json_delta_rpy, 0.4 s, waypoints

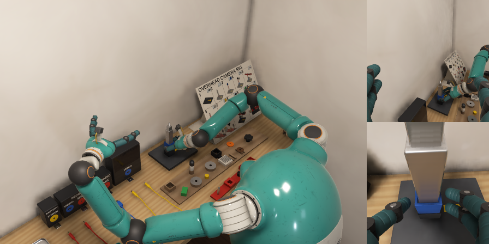R 589 -30 85, 76 -1 -65, 0 -100 1, 48, tips 0 -33 146, 12 32 147, -12 32 147. L 466 343 472, 50 -87 -7, -87 -49 -11, 126, tips 0 75 145, 12 -74 147, -12 -74 147. Base. Camera -394 899 1297, 55 -56 -62, -70 -71 2

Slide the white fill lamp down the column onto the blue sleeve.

{"right": {"position": {"x": -51.2, "y": -21.1, "z": 29.3}, "rotation": {"roll": -0.1, "pitch": 2.4, "yaw": -0.1}, "grip": 0.40, "thumb": {"thumb_x": 0.0, "thumb_y": -1.1, "thumb_z": 0.0}, "index": {"index_x": 0.0, "index_y": 0.9, "index_z": 0.0}, "middle": {"middle_x": 0.0, "middle_y": 0.9, "middle_z": 0.0}}, "left": {"position": {"x": -0.3, "y": -0.1, "z": 0.2}}, "base": {"forward": -0.1, "left": 0.0, "turn_left": 0.0}}
